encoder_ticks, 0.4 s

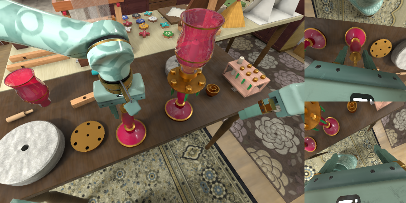R joints 83 66 -56 144 -137 119 18, 393 -239 216, 32 9 -94, 26 -97 0, 110. L joints 116 34 -107 125 -112 90 -96, 394 112 146, 1 0 -100, -37 93 0, 46. Torso joints 256. Base. Camera 175 9 506, 59 7 -80, 12 -99 0
2991,2804,1415,3684,488,3398,2253,110,3371,2431,830,3471,777,3076,955,46,256,0,0,2048

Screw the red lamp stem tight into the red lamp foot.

2991,2804,1414,3684,487,3398,2254,110,3319,2440,886,3468,730,3138,1503,46,256,0,0,2048
